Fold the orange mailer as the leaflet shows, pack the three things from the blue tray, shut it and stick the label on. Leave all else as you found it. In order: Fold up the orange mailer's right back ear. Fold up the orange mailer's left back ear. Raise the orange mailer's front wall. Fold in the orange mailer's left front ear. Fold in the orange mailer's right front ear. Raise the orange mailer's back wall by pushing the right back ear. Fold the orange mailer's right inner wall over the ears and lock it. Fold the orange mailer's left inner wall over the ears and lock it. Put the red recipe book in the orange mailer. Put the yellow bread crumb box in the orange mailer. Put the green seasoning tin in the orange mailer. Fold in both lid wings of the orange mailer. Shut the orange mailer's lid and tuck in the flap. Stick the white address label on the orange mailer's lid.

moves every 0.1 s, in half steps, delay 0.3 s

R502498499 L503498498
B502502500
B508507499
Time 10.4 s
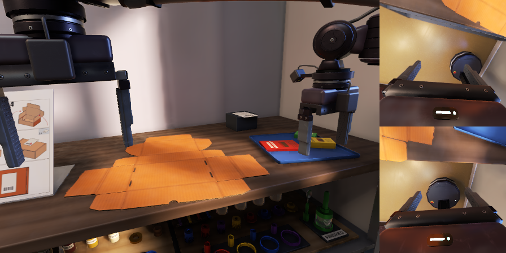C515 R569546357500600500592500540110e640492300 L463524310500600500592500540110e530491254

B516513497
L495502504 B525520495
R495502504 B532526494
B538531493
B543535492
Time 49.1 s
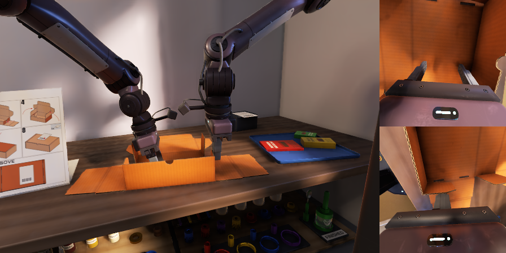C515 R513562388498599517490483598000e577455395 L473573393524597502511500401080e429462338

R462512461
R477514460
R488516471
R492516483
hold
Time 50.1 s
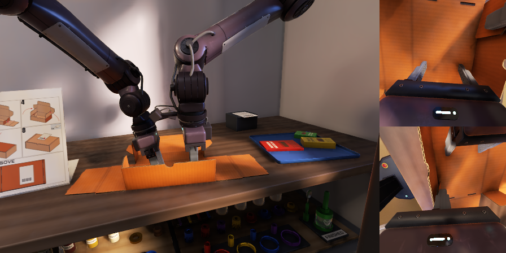C515 R498563378498598518490482598000e561460389 L473573393523597502511500401080e429462338

R566508543
R583510529e562482518
R585498502
R574482481498498497540
R534464502494498499540
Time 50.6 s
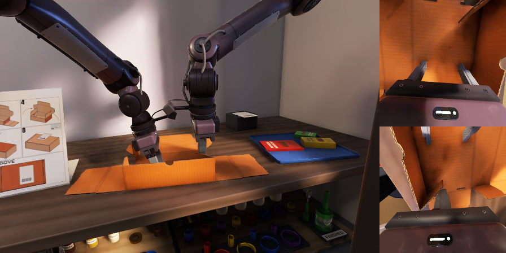C515 R506562390497598518491482598000e570456394 L473573393524597503511500401080e429462338

R498452537486498501540
R482452562480498500540
R476456577477500500540
R473470586476500501540
R474486588477498503540e456480509
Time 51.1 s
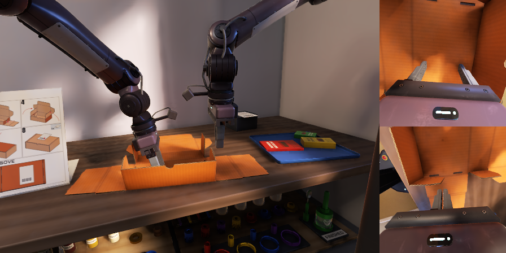C515 R516553393497599510490490599010e583449398 L473573393524597502511500401080e429462338

R478494583480500503540
R480496576481500502540
R486500557486500501535
R489498541491500502500
R496500524
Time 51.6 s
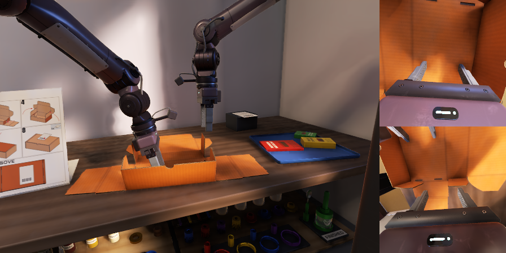C515 R509547416496599488489511599082e574443400 L473573393524597502511500401080e429462338

hold
hold
hold
hold
hold
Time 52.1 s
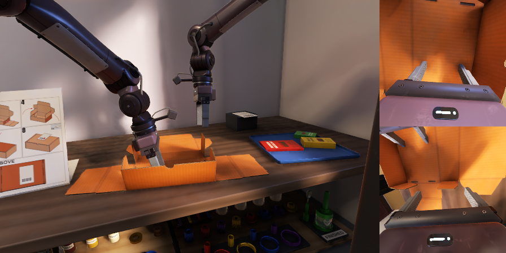C515 R507547423495598482488517598110e563443399 L473573393524597503511500401080e429462338

hold
R503502500
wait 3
R501524502
R501550502
R503558500
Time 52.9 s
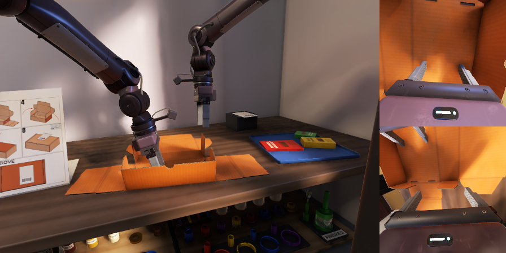C515 R507547423495598482489517598110e564443399 L473573393524597502511500401080e429462338

R501554502
R502544499
R501532494
R503514488
R502498483
